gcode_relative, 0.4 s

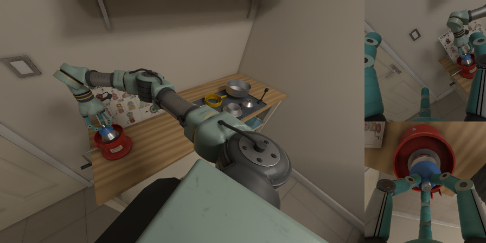R 622 -143 186, -6 2 -100, -92 38 7, 20, tips 0 -17 146, 16 10 146, -16 10 146. L 441 187 518, 80 -60 -9, -60 -80 3, 142, tips 0 82 147, 71 -41 147, -71 -41 147. Base. Head -52 45. Camera 77 -63 618, 43 -56 -71, -79 -62 0

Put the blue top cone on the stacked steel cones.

T1 G91 G1 X-0.1 Y-0.5 Z-12.2 A0.0 B0.0 C0.0 S5.7
